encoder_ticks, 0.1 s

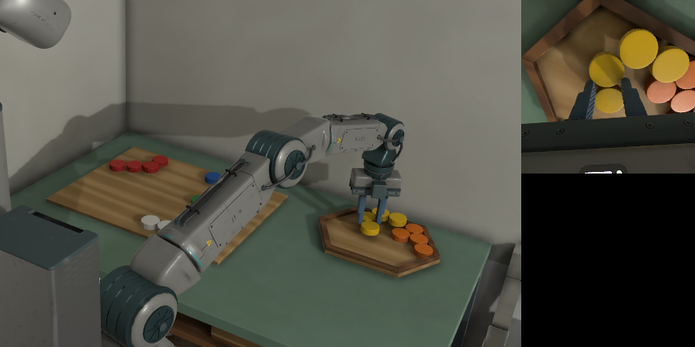R joints 12 59 -10 43 9 78 -49, 730 -183 49, 0 0 -100, 51 -86 0, 33. Torso joints 394. Base. Camera -707 -567 901, 80 38 -46, 46 -88 8
2180,2722,1931,2538,2150,2940,1487,33,394,0,0,2048

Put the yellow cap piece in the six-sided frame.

2180,2723,1932,2547,2150,2929,1487,27,394,0,0,2048
